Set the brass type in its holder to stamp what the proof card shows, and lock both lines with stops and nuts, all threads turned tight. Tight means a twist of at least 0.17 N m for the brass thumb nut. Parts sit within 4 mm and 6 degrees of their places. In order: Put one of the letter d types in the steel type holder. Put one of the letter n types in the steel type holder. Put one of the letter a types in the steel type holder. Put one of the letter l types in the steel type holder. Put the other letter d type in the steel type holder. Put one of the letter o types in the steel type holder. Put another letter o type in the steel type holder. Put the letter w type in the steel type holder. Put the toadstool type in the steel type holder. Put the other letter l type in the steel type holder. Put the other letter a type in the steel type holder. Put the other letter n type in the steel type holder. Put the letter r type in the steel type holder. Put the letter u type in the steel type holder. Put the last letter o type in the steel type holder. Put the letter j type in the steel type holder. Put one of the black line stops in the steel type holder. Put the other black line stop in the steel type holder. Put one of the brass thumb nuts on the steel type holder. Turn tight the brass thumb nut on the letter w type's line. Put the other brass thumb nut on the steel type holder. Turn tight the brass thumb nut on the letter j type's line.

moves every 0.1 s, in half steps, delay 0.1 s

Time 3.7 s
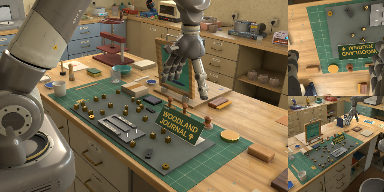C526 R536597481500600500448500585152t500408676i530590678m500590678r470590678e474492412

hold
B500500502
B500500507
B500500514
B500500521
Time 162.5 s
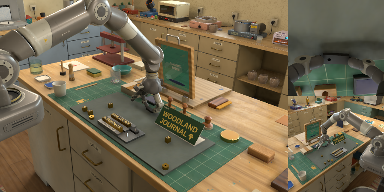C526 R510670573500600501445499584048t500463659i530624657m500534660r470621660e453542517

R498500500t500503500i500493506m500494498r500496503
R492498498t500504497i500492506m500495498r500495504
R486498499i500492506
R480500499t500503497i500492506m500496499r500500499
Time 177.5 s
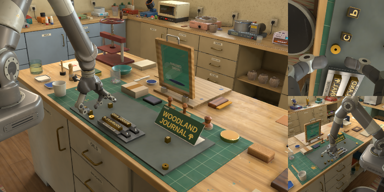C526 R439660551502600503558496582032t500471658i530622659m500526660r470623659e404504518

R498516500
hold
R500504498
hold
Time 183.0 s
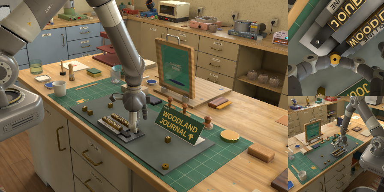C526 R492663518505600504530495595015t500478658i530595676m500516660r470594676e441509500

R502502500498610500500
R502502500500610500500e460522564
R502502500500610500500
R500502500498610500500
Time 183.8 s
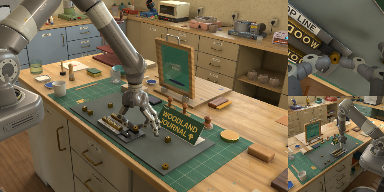C526 R492663517503600495591496460015t500478658i530595676m500516660r470594676e425520524

R500502498498608500500
R500502500500610500500
R500502500500610500500e478548537
R500502500498608500500
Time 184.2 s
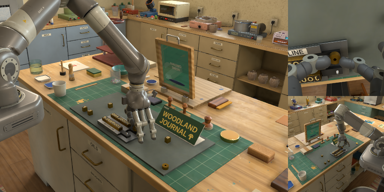C526 R492663517498600495531496405015t500478658i530595676m500516660r470594676e420530533

R498502500498608500500
R498502500500608500500
R498502500500608500500
R498502500500608500500
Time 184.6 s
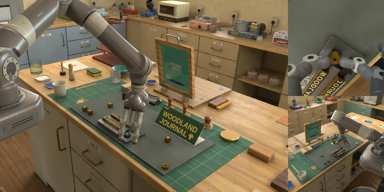C526 R492663517494600498451496413015t500478658i530595676m500516660r470594676e416539539

R498502500498602500500
R500502500500562500500
R500502500500520500500
hold
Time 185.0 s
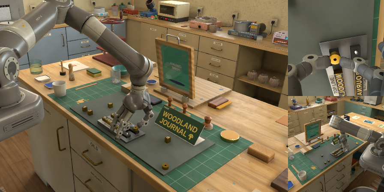C526 R491663517494600501411496455015t500478658i530595676m500517660r470594676e414544541

hold
Rt500503499m500495498
Rt500501499m500498499
Rt500499500m500501500
R500498500500500500500t500498500m500502500
R500482500t500496500m500504500
R500466498t500492500i500510495m500510500r500510495
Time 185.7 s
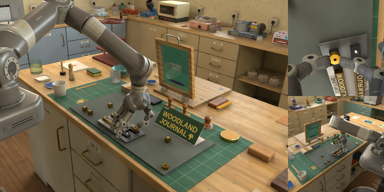C526 R491663517494600501411495456017t500477658i530595676m500518660r470594676e414543541

R500464500i500519489m500510500r500516491
R502470500498500500500i500520488m500507500r500521488e490490499
R502484502496500498500t500498500i500519487r500516490
R502494502496500498500r500511493
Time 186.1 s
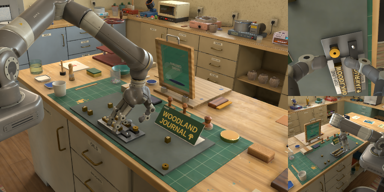C526 R492656517495600500411495456034t500470658i530613666m500527660r470612666e411540541

Ri500508493r500509493
R502500500498500500500i500505496r500507494
Rr500505496
hold
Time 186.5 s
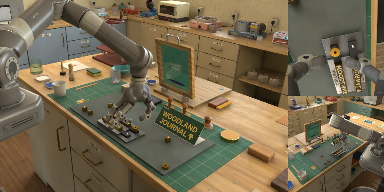C526 R492655518495600498411495456035t500470658i530624657m500528660r470623658e410541541

Rr500501499
hold
hold
Rt500493508m500508507
Rt500475519m500527517
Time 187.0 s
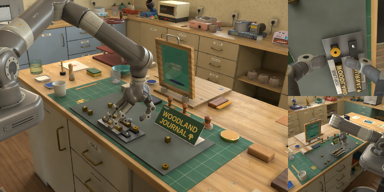C526 R492655518495600498411495456037t500468659i530625657m500529662r470624657e410541541

Rt500452519m500548518
Rt500450511m500553510
Rm500536501
Rt500482499m500517498
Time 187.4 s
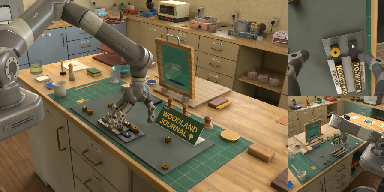C526 R492655518495600498411495456144t500418678i530625657m500586679r470624657e410541541

Rt500489498
Rt500494498
Rt500501499m500496500
R500496500t500511499m500488500
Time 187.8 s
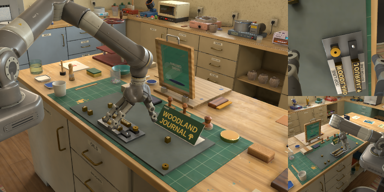C526 R492655518495600498411495456152t500409677i530625657m500589678r470624657e410541541

R500492500500498500500
R500494500500488500500t500510499m500490499
R500498500500472500500t500508499m500490499
R500498500498446500500t500507500m500489500
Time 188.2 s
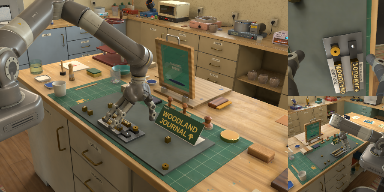C526 R492654518495600498416495446129t500422676i530625657m500574678r470624657e411539540

R500498500498424500500t500506500m500488500
R498500500500408500500t500507500m500488500
R498500500500400502500t500507500m500488500
R500498500498398500500t500508500m500488500
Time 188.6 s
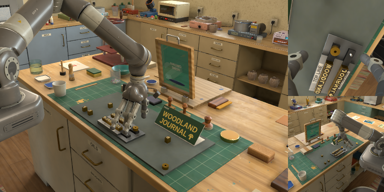C526 R492654518498600495467494406106t500430676i530625657m500560678r470624657e413530536

R500498502498398500500t500508499m500488500
R498500500498398500500t500509500m500488500
R500500498498398500500t500509500m500488500e512460469
R500500498498398498500t500510500m500488500
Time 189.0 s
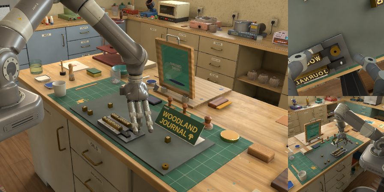C526 R492654518503600493544493411084t500439676i530625657m500546678r470624657e416521529

R498500500500398498500t500510500m500488500
R498498500500398500500t500510500m500488500
R500498498500398500500t500510500m500488500
R500500498500398498500t500511500m500490500
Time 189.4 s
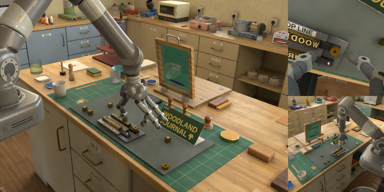C526 R492654518508600497595492469058t500450676i530625657m500531678r470624657e422511518

R498500498500398498500t500512500m500495500
R498498500502398498500t500512500m500496500
R500500498502398500500t500512500m500498500
R502500498502398500500t500513500
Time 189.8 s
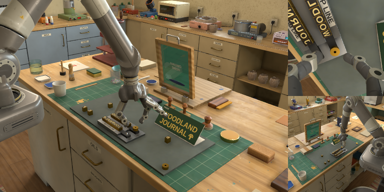C526 R492654518509600504589490545039t500462676i530625657m500525678r470624657e431504503

R502500498502398500500t500502499m500497499
R500498498502398500500t500503499i500497502m500493498r500496504e541492442
R500500498502398500500t500502500i500499500m500499500r500501500
R502500500502398500500t500505499i500499501m500497499r500499501
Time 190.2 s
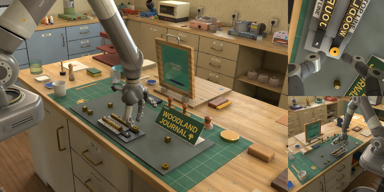C526 R491654518503599510530489595029t500468676i530622659m500521677r470623658e441502490

R504500500502398500500t500507499i500494505m500495499r500496504
R502500500502398502500t500501500i500501499m500503501r500501499
R500500500502398502500t500502500i500500499m500499500r500502498
R500500500502398502500t500501501i500505496m500506502r500504496e532516470
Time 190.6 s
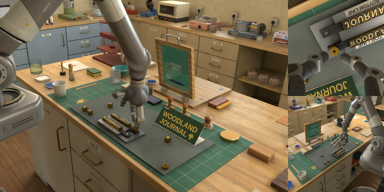C526 R492654518494599511454488588025t500472675i530622659m500521677r470623659e449504480

R502500502502398502500m500504501
R502500502502398502500
R502500500502400504500
R500500500500410502500e516516497
